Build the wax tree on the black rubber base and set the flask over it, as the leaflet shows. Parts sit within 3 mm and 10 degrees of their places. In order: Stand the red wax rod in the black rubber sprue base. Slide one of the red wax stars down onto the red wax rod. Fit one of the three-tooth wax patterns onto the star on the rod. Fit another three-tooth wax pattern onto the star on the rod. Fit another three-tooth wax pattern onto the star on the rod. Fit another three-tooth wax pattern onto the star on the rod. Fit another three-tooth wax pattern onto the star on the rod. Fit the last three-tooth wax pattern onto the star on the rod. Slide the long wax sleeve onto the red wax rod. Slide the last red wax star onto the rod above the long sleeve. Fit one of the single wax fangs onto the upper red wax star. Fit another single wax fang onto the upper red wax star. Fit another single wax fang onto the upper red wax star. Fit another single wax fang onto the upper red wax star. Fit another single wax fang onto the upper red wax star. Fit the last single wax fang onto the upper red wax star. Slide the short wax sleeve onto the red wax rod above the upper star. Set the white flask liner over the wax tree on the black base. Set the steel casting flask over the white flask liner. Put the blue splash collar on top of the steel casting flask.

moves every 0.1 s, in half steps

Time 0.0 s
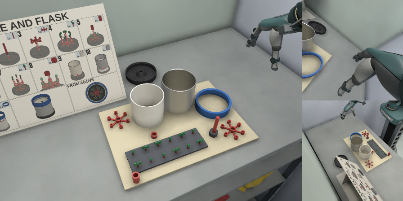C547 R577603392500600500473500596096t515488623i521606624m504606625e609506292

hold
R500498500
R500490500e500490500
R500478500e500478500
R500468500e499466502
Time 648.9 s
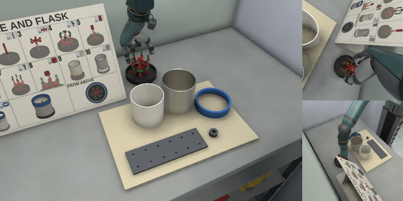C547 R491618415545587518411545507038t515520625i522606624m506541564e547518349

R492500504
hold
hold
hold
R506500499
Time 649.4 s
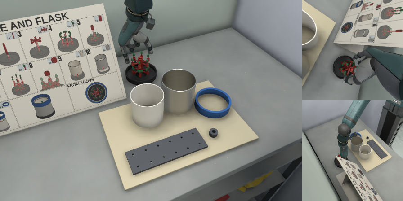C547 R490619415545587518411545507038t515520625i522606624m506541564e546520349

R510502500500502500500
R512502502
hold
R503500503
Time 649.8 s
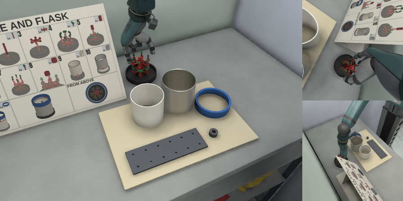C547 R492619415545587518411545508038t515520625i522606624m506541564e547519350

R503500503
R504500501
hold
R503500500
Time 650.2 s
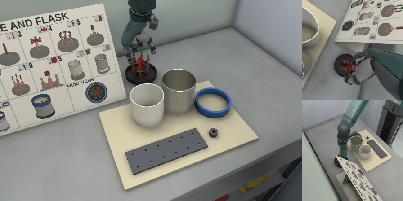C547 R492619415546587518411545508038t515520625i522606624m506541564e547518350

R503500500
hold
R501500498
R503500497500502500500
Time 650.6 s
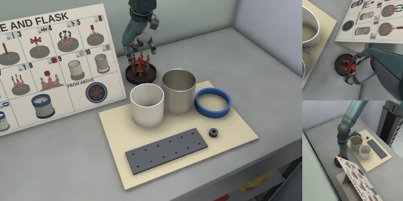C547 R493619415546587517411545508038t515520625i522606624m506541564e547518350

hold
R503500500
R503500500
R503500500
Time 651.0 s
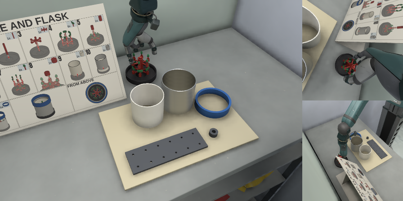C547 R493619415546587517411545509038t515520625i522606624m506541564e548517350

R503498500
R504498501
hold
R503500500
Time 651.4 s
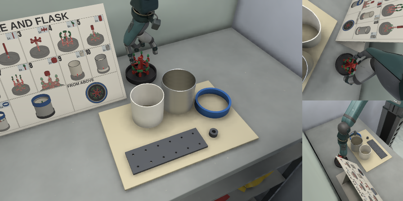C547 R494619415546587517411545509038t515520625i522606624m506541564e548517350

R503500500
hold
R503500500
R503500500
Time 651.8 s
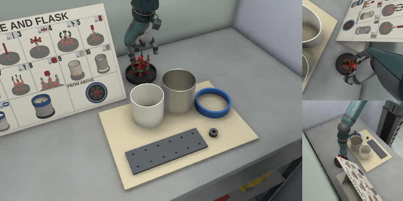C547 R494619415546587517411545509038t515520625i522606624m506541564e548516350

hold
R503500497
hold
R498500496
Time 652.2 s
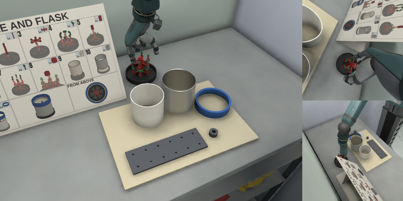C547 R495619414546587517411545509038t515520625i522606624m506541564e548515350

R494498495
R491498495
R490498497500498500500
R489500501
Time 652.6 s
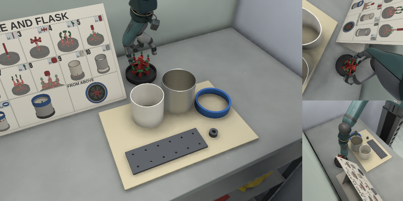C547 R493619414546587517411545508038t515520625i522606624m506541564e547516349

R488500505
R486498507
R488498505502498501500
R492500504
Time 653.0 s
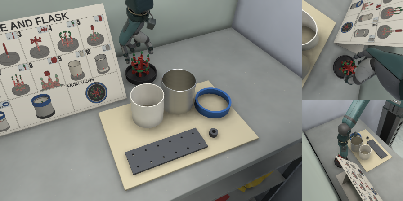C547 R490618415545587518411545507038t515520625i522606624m506541564e547519349

hold
hold
hold
R500492500
R500484500
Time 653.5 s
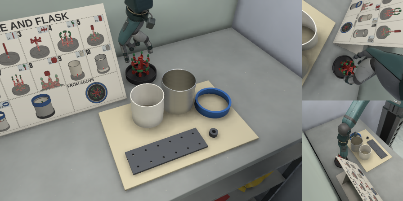C547 R490617415545587518411544507038t515520625i522606624m506541564e547519349

R500478500
R500478500
R500472500
R500466500
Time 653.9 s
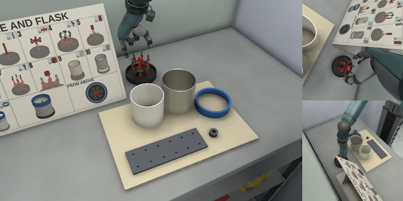C547 R490612415545587519411544507038t515520625i522606624m506541564e547516349

R502466501
R502472501
R500482500
hold
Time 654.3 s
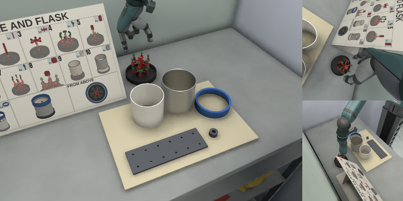C547 R490607415545587518411544507038t515520625i522606624m506541564e548512348

hold
hold
R513512497497504497500
R523524493494508495500
R529530493491510495500
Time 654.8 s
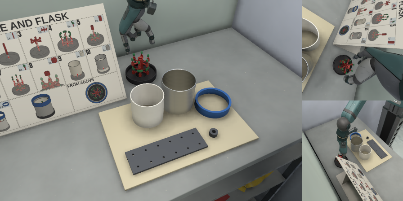C547 R492610414547587515412546509038t515520625i522606624m506541564e548513349

R526532493493510496500
R515532494
R504532498498502499500
R500526500
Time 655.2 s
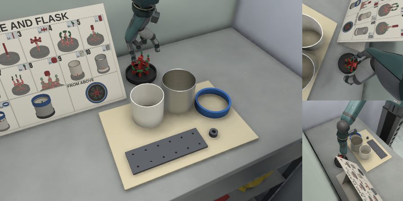C547 R496616413549587510413548511038t515520625i522606624m506541564e548516350

R500522500
R502516501
R501516498
R501512498
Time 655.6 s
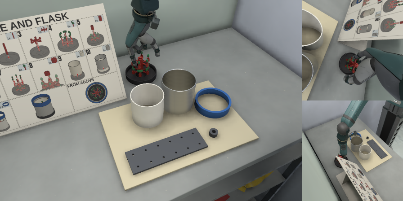C547 R496620413549587510413548511038t515520625i522606624m506541564e548519350

R500506500
R502502501
R504500501
hold
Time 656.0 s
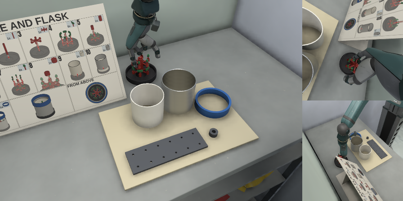C547 R496621413549587510413548511038t515520625i522606624m506541564e548519351

R503500500
hold
hold
hold
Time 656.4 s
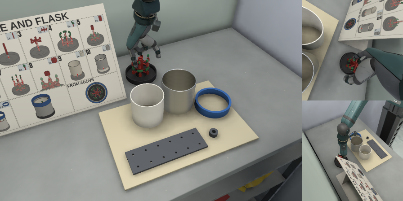C547 R497621413549587510413548511038t515520625i522606624m506541564e548519351

hold
hold
hold
R503498500
hold
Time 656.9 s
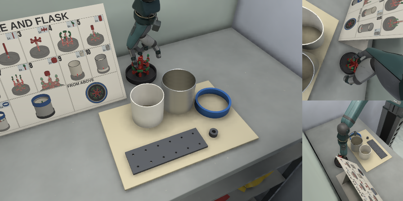C547 R497621413549587510413548511038t515520625i522606624m506541564e548518351

R500500500
hold
R497500500
R497498500
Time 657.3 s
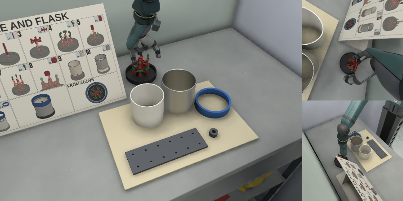C547 R497621413549587510413548511038t515520625i522606624m506541564e548519351

R497494500
R497488500
R497484500
R500480500
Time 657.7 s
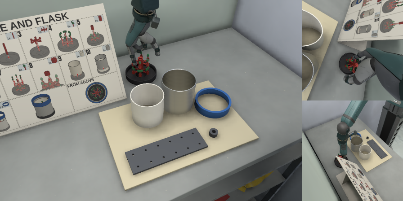C547 R496619413549587510413548511038t515520625i522606624m506541564e548518350

R500476500
R500466500
R501460498
R503458500
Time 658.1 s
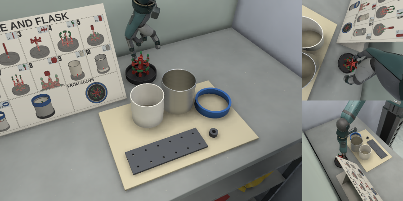C547 R496611413549587510413548511038t515520625i522606624m506541564e549513349

R502464501
R500478500
hold
R500500500
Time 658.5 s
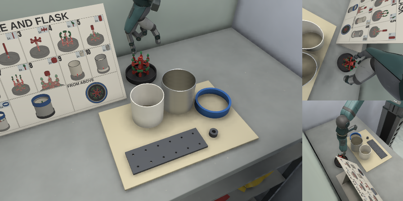C547 R496608413549587510413548511038t515520625i522606624m506541564e549510349

hold
hold
Rt500494501i500504498m500500505
Rt499476500i500512494m499507527
Rt500459493i500521487m499537548
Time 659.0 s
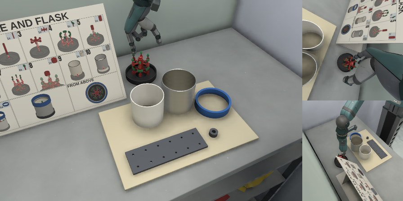C547 R496608413549587510413548511046t515513626i521607624m505540572e549510349

Rt499455485i500521486m499575541
Rt500467484i500515488m499578519
Rt499481486i500507492
Rt501492493i500505494
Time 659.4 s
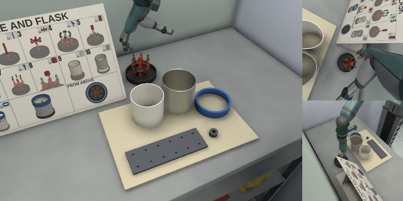C547 R496608413549587510413548511096t515467610i521627610m504619613e549510349

Rt501497496i500502497m500511495
hold
R500496500t500504503i500493506m500497504
R500480500t500512510i500488510m500489510
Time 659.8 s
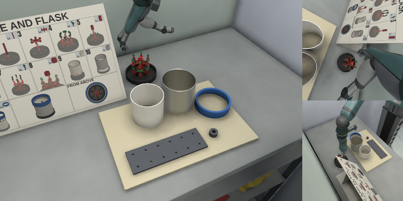C547 R496608413549587510413548511096t516464607i521628608m504629609e549510349

R500462500i500488509m500488509
R500448497502502501500t500510507i500494504m500495504
R500448487502506504500
R500478459505516512500t500500499i500496502m500498501
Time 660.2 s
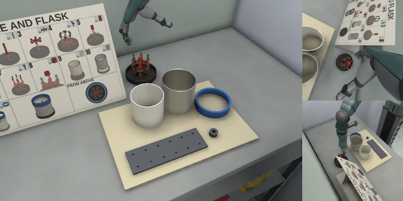C547 R496598412548587510413547513096t515477617i521618616m504619618e551503347

R500516428509528520500t500494495i500497502m500497502
R500536399509538530500t500499499
R500542386508544538500t500502501
R501542382504544542500t500502501
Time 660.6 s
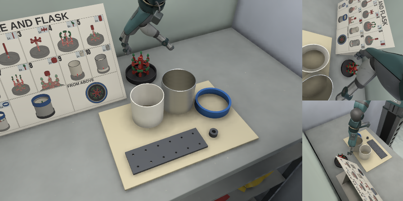C547 R495603396534594506411530534096t516474615i521615618m504616620e553487337

R503542386500540541500t500502501
R501536400498532537500t500507503i500497501m500497501
R502530419497524532500t500516506i500491504m500494502
R499530448498514522500t500501500i500501500m500501500
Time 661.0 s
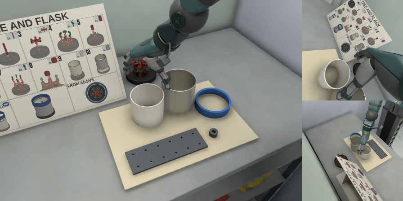C547 R495612373505600501419503559096t515483619i521612620m504613621e552482330

R499530473497508510500t500501501i500501500m500499500
R499522489t501492497i500505498m500503499
Rt500495498
hold
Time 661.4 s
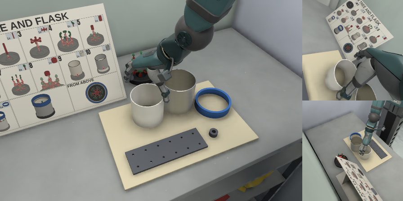C547 R494616369500600500421500562096t516480618i521614619m504614620e550484331

Rm500501500
R500502500
R499512502502500501500
R500522500
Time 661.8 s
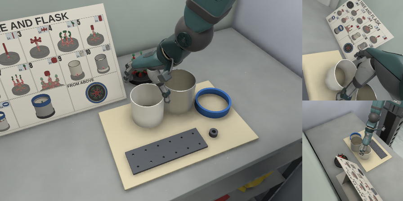C547 R494617369500600500421500562096t516478618i521615619m504615620e549485331

R500528500
R500526500
R500522500
R500516500
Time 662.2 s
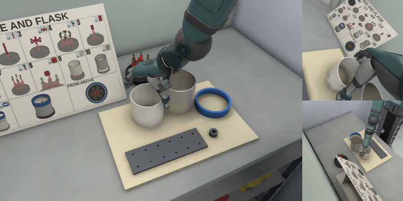C547 R494622369500600500421500562096t516478617i521615619m504615620e547489333

R502510501
hold
hold
hold
Rt500509505i500489506m500488505
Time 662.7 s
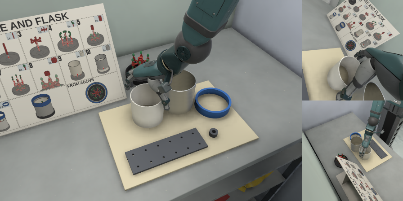C547 R494624369500600500421500562096t516478617i521615619m504615620e547490333

Rt500511506
Ri500488505m500489504
Rt500510503i500488502m500491501
Rt500510502i500492501m500488501
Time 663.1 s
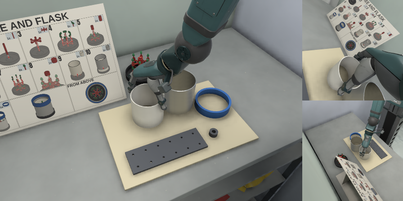C547 R494624369500600500421500562096t515489623i521601625m504602625e547490333

Rt500501500i500498501m500500501
Rt500504501i500497501m500502500
Rt500510502i499492502m500500501
Rt500511503m500497500
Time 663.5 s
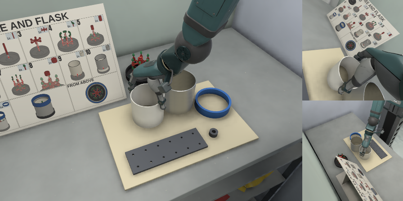C547 R494623369500600500421500562093t515491624i521599625m504600626e547490333

Rt500515504i499488501m500492500
Ri500487501
Ri500488501m500495499
Ri500490501m500496500
R500498500
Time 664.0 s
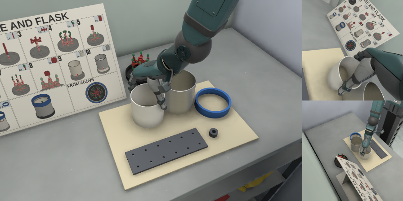C547 R494623369500600500421500562094t515489623i521598625m504598625e547490333

R500490500
R500482500
R500474500
R500478500
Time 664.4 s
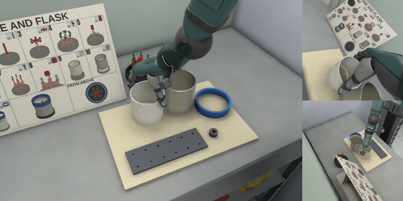C547 R494620369500600500421500562094t515490624i521599625m504599625e548487332

R500488500
hold
R500500500
hold
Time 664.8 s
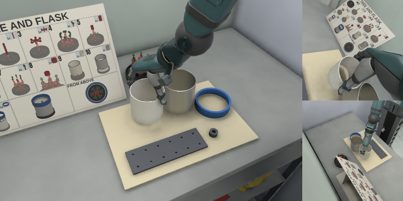C547 R494619369500600500421500562094t515490624i521599625m504599625e549486331

R496490502
R488476505
R475466518
R460466540498500499500
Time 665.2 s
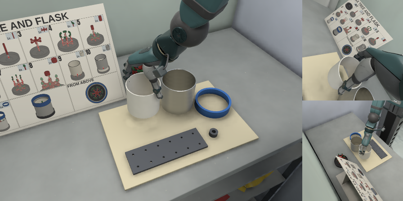C547 R492614371500600500421500562094t515490624i521599625m504599625e550484331

R461464564498504499500
R477454588500510500500t501515503m500494500
R496444603500514500500
R510440611500516500500
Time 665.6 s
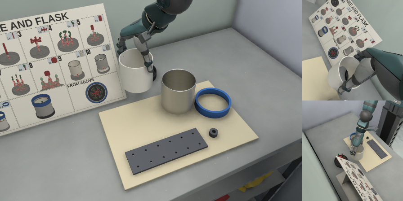C547 R487604390501600499426501568093t516491624i521598625m504599625e552484334

R510452614500516500500
R503466616500514500500
R499482608500512500500
R501494591500510500500
